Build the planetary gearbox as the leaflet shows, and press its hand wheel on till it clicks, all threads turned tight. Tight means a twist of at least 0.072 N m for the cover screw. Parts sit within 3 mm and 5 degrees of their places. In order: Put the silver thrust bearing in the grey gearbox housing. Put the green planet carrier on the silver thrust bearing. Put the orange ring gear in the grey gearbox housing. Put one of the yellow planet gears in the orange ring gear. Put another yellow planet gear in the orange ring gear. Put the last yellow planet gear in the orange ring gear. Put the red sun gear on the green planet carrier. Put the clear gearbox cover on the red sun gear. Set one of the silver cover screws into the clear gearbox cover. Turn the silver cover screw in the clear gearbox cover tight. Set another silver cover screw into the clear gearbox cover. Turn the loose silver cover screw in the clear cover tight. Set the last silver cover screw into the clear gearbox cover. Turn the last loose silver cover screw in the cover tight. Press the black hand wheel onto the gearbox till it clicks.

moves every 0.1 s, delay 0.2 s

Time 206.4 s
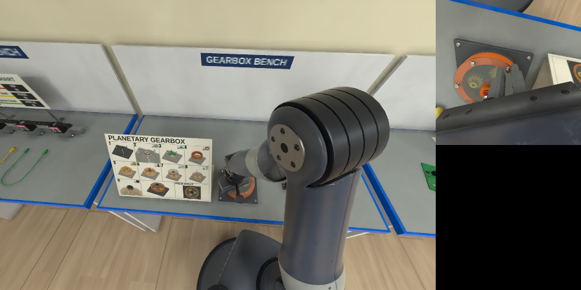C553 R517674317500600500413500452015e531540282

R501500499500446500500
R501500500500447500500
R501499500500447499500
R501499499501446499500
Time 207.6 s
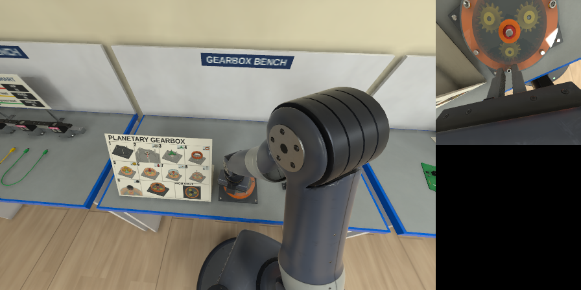C553 R517674317500600500598500479015e531539282

R501499499500487500500
hold
hold
R501499499500500500485
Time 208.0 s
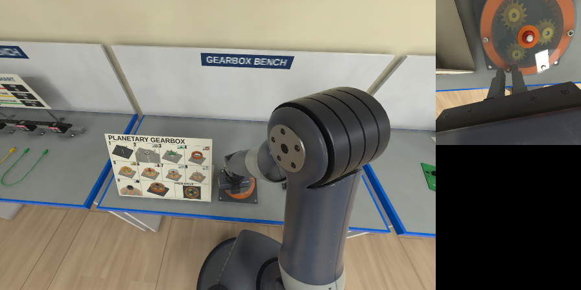C553 R517674317500600500599500514015e531539282

hold
hold
hold
R500500499
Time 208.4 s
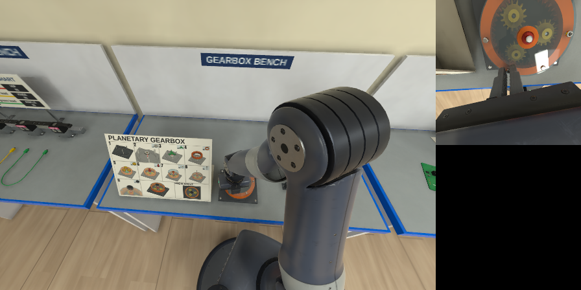C553 R517674317500600500599500514008e531539282

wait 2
R500500499500523501500
R500500499500545501500
R500500499500553501500
R500500499500553501500
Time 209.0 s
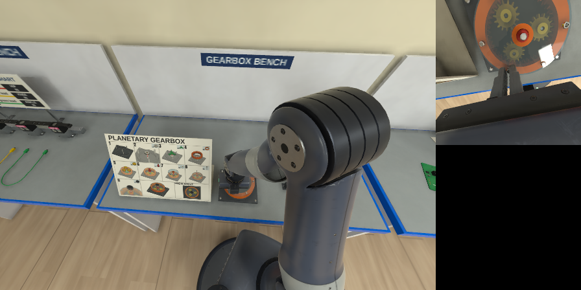C553 R517674317500600500600500490008e531539282

R500500499500554501500
R499500499500554501500
R499500499500555501500
R499500499500554501500
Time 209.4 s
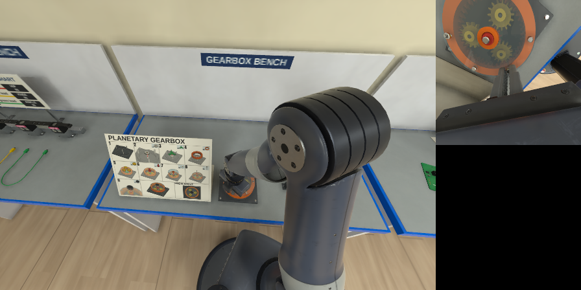C553 R517674317500600500563500422008e531539282

R499500499500555501500
R499500499500555501500
R499500499500554502500
R499500499500554502500
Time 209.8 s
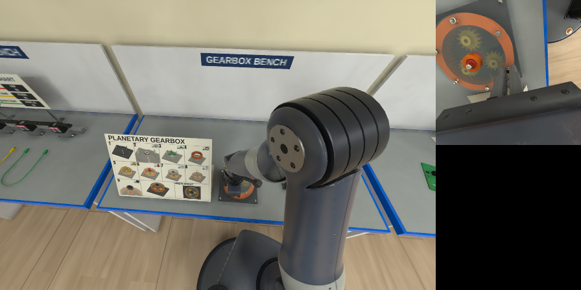C553 R517674317501600500486500401008e531539282

R499500499500555501500
R499500500500555501500
R499500500500554501500
R500500500500553502500
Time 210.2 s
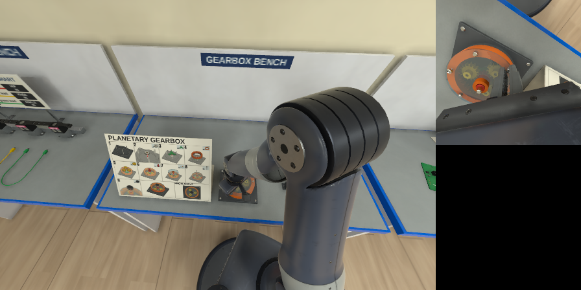C553 R517674317501600500418501442008e531539282

R500500500500554502500
R500500500500554501500
R500500500500554501500
R500500500500555501500
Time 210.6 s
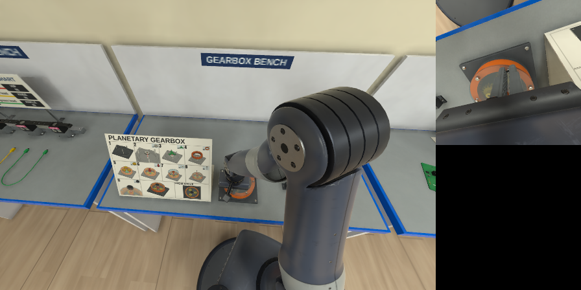C553 R517674317500600500402500519008e531539282

R500500499500554501500
R500500499500554501500
R500500499500553501500
R500500499500551501500
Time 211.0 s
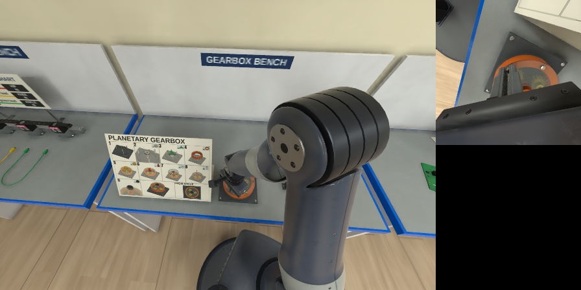C553 R517674317500600500447500585008e531539282

R500500499500540501500
R500500499500527500510
R500500499500513500508
hold
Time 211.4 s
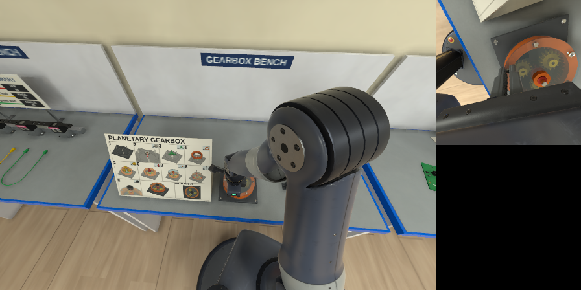C553 R517674317500600500511500599008e531539282

hold
R501500500500496500500
R501500500500478500500
R501499499500458500500
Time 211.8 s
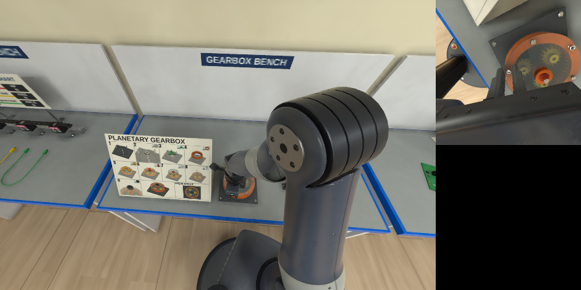C553 R517674317500600500518500598016e531540282

R501499499501448500500
R500500499501446500500
R500500499500446500500
R501499500500446499500
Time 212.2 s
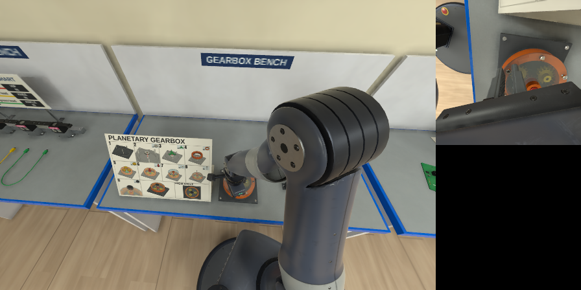C553 R517674317500600500457500590016e531539282

R501499500500446499500
R501499499500446500500
R501500499500446500500
R501500499501447500500
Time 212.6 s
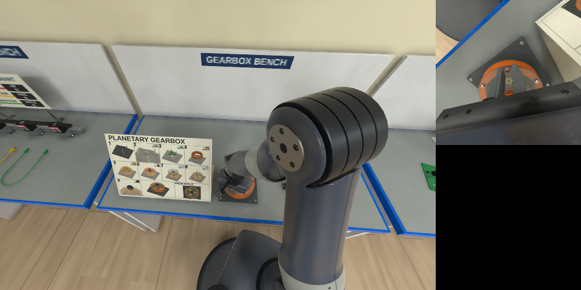C553 R517674317500600500405500530016e531540282

R500500499501446499500
R501499499500446499500
R501499500500447500500
R501499500500447500500
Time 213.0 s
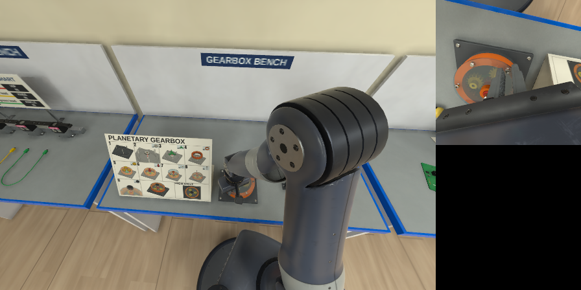C553 R517674317500600500412500452016e531540282

R501500499500446499500
R500500499501446499500
R500499499501446500500
R501499499500446500500
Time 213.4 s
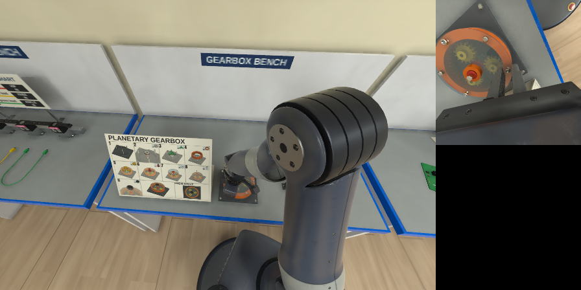C553 R517674317500600500474500403016e531540282

R501500500500446499500
R501500500500446499500
R501499499500446500500
R501499499500447500500
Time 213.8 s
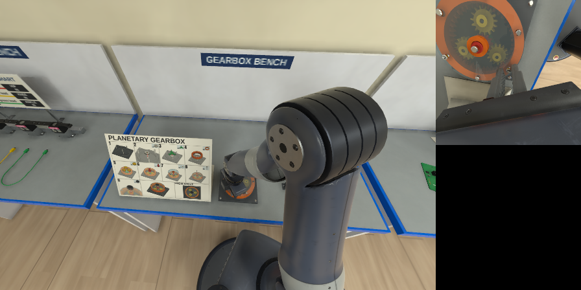C553 R517674317500600500552500415016e531540282

R501499499501446500500
R500500499501448500500
R501500499500460500500
R501500500500473500500
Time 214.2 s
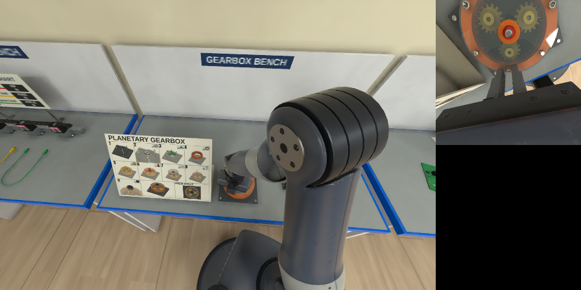C553 R517674317500600500598500479016e531540282

R501499500500487500500
R500499499500496500500
hold
R501500499500500500485
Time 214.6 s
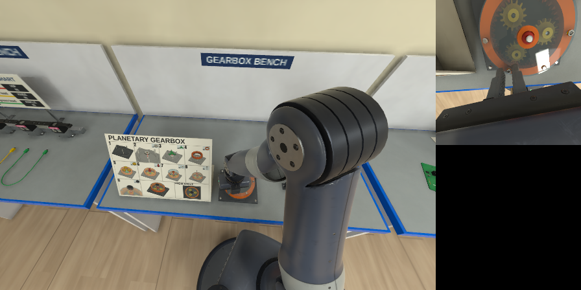C553 R517674317500600500599500513016e531540283

hold
hold
hold
hold
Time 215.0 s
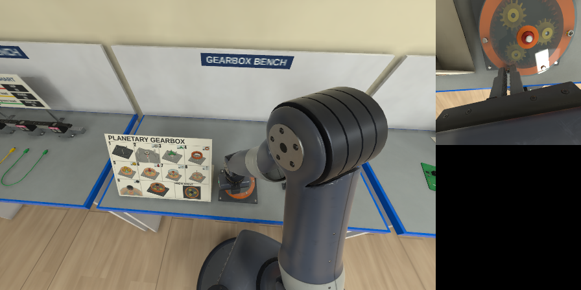C553 R517674317500600500599500513008e531540283

hold
R500499499500523500500
R500499499500545501500
R500499499500553501500
R500499499500555501500
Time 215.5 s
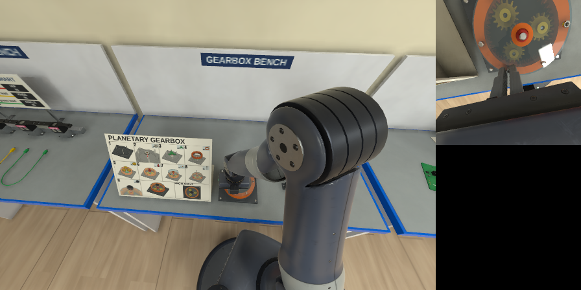C553 R517674317500600500600500491008e531540282

R500499499500554501500
R500499499500553501500
R500499499500553501500
R500499499500553501500
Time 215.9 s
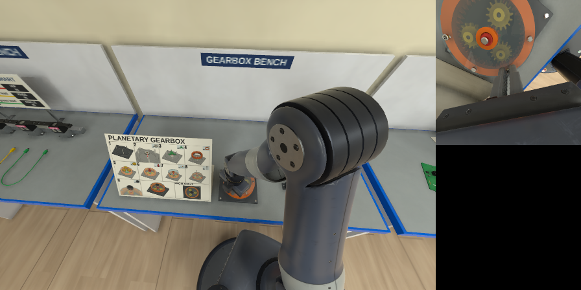C553 R517674317500600500561500421008e531540282

R500499499500554501500
R500499499500554501500
R500499499500554501500
R500500499500554501500
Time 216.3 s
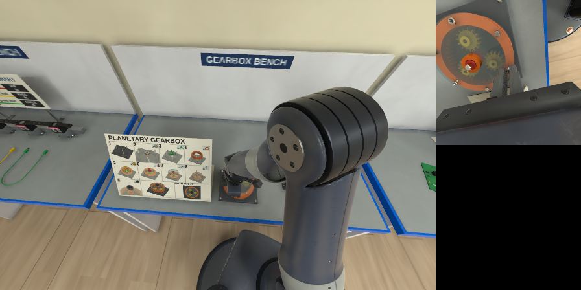C553 R517674317500600500485500401008e531540282

R500500499500554501500
R500500499499554501500
R500500499499553501500
R500500499500553501500
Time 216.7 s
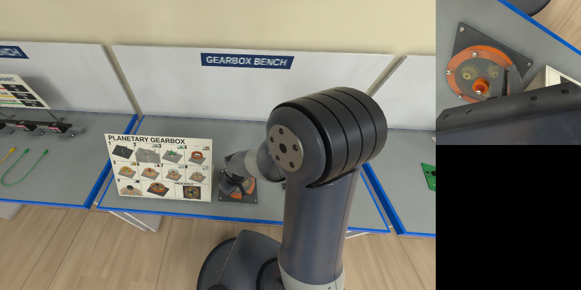C553 R517674317501600500418501443008e531540282

R500500499500554501500
R500500499500554501500
R500500499500554501500
R500500499500554501500
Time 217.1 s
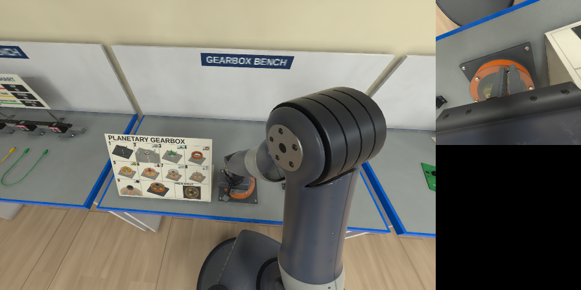C553 R517674317501600500402501520008e531540283

R500500499500554501500
R500500499501553501500
R500500499501554501500
R500500499500552501500
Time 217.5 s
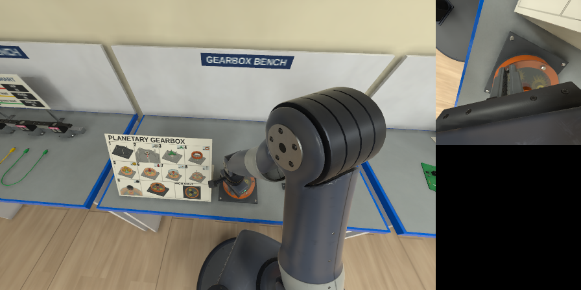C553 R517674317501600500447501585008e531540283

R500500499500540501500
R500500499500527501510
R500500499500514501507
hold
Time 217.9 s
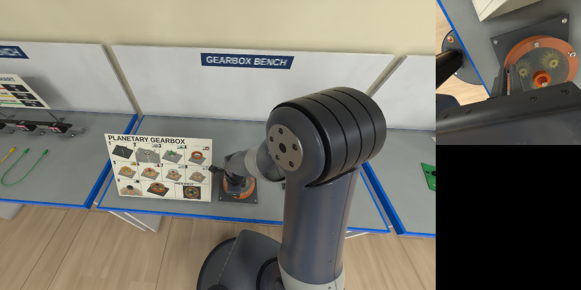C553 R517674317501600500511500599008e531540283

hold
R500499500500496500500
R500499500500477500500
R501500499501457500500
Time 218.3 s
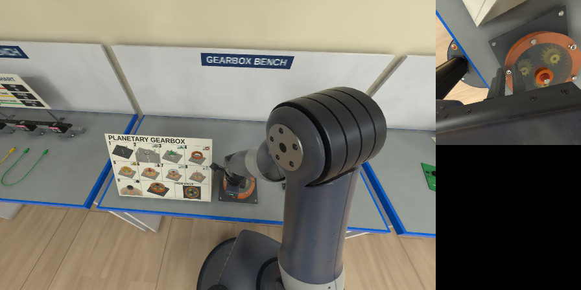C553 R517674317500600500519500598015e531540283

R501500499501448500500
R501499499500447499500
R501499500500446499500
R501500500500446500500
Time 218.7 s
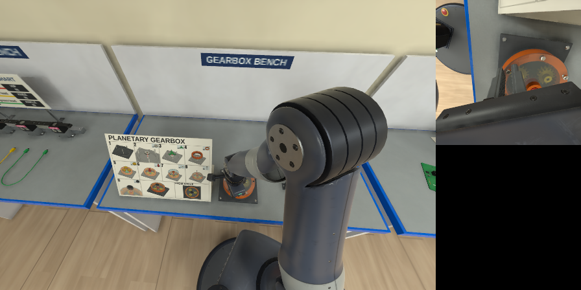C553 R517674317500600500457500590015e531540283

R501500499500447500500
R501499499500446500500
R501499499501446500500
R501499500501447500500
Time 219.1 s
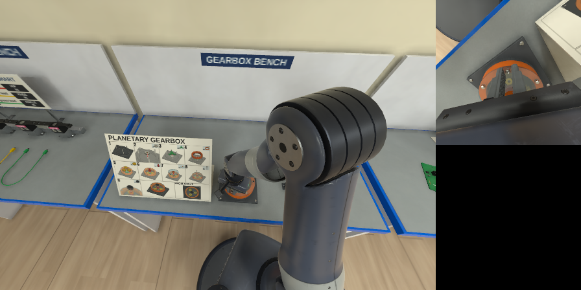C553 R517674317500600500405500531015e531540283

R500499499500446499500
R500500499500446499500
R501500499500447500500
R501499499500446500500
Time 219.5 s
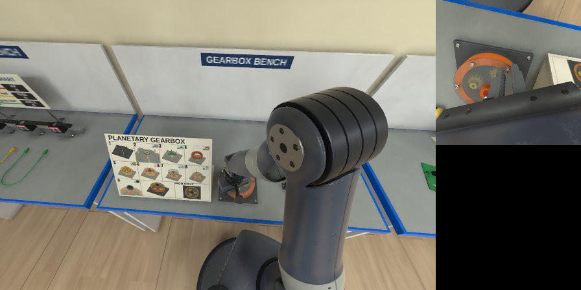C553 R516674317500600500412500453015e531540282

R501499500501446499500
R501499500501446499500
R501500499500447500500
R501500499500447500500
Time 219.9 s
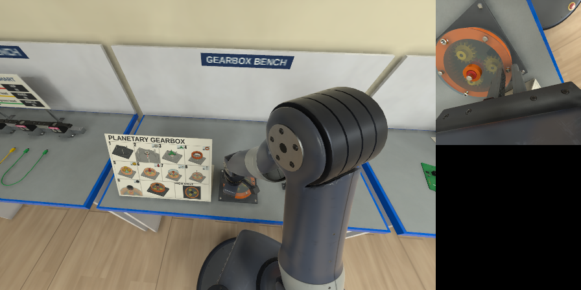C553 R517674317500600500474500403015e531540282

R501499499501446500500
R500499499501446500500
R500499500500446499500
R501499500500446499500
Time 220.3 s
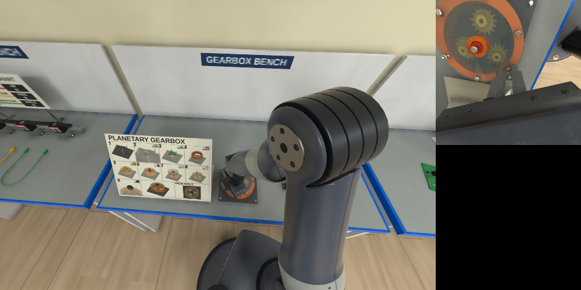C553 R517674317500600500551500414015e531540282

R501499499500447500500
R501500499501449500500
R501500499501459500500
R501499499500473500500
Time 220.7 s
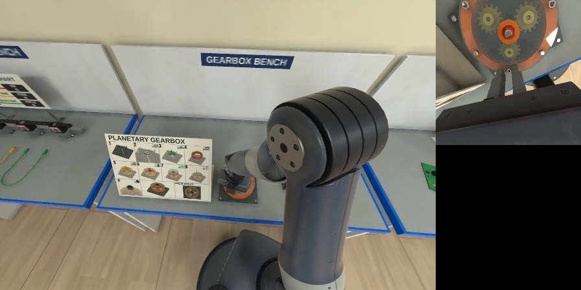C553 R517674317500600500598500478015e531540282

R501499500500487500500
R500500500500496500500
hold
R501499499500500500485
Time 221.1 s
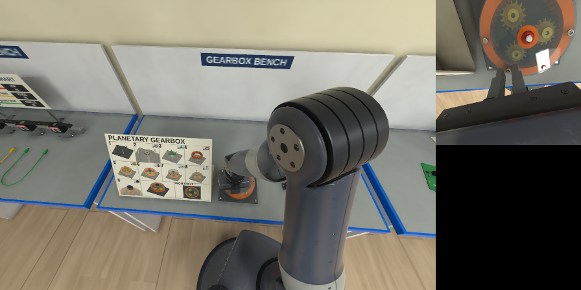C553 R517674317500600500599500512015e531540282

hold
hold
hold
hold
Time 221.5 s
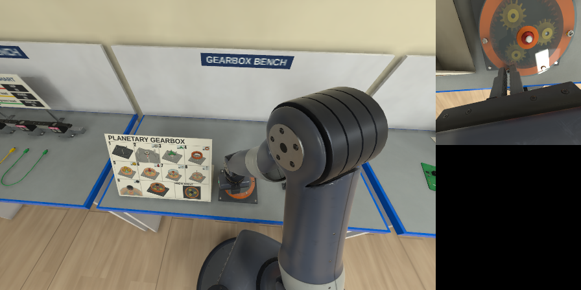C553 R517674317500600500599500513008e531540282

hold
R500499499500523500500
R500499499500547501500
R500499499500555501500
R500499499500556501500
R499499499500556501500
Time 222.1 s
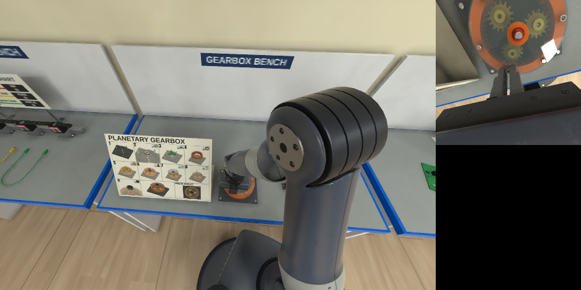C553 R517674317500600500598500480008e531540282

R499499499500557501500
R499499499500555501500
R499499499500555501500
R499499499500555501500
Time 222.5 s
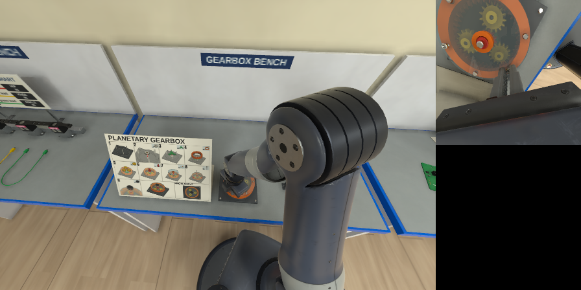C553 R517674317501600500550500414008e531540282

R499499499500557502500
R499499499500556502500
R499500499500556501500
R499500500500556501500
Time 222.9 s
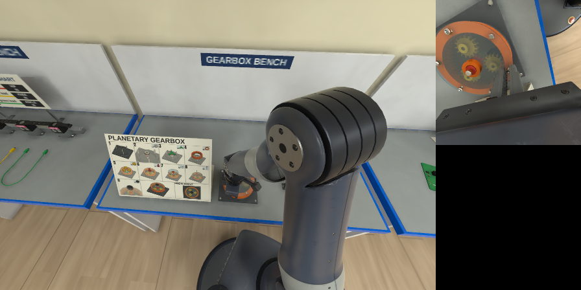C553 R517674317501600500470500405008e531540282

R499500500500555501500
R499500500500556501500
R499500500500557502500
R499500500500556502500
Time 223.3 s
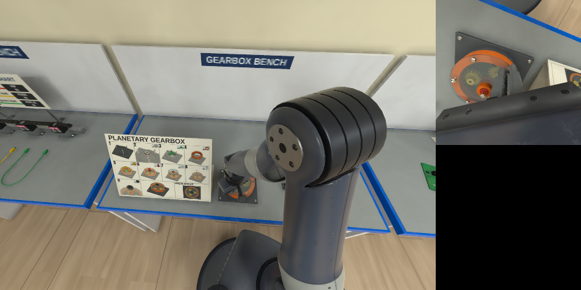C553 R517674317501600500410501457008e531540283

R500500500500556501500
R500500500500556501500
R500500500500556501500
R500500500501555501500
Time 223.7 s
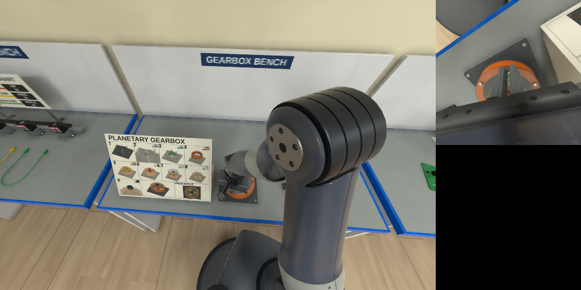C553 R517674317501600500408501539008e531540283

R500500500501553501500
R500500500500541501500
R500500499500528501510
R500500499500514500507
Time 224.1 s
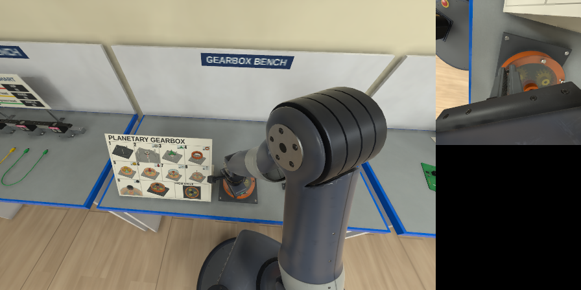C553 R517674317500600500466500594008e531540283

R500500499500504500500
hold
R501499500500496500500
R501499500500477500500
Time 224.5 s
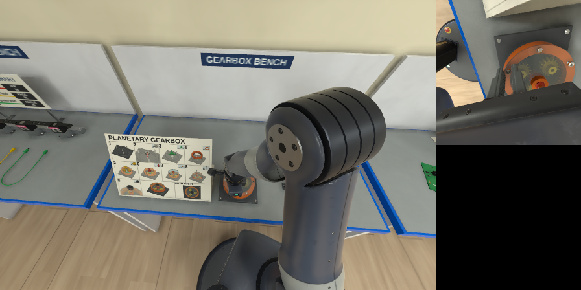C553 R517674317500600500492500600015e531540283

R501499499501456500500
R501500499501447500500
R501500499500445500500
R501499499500445499500
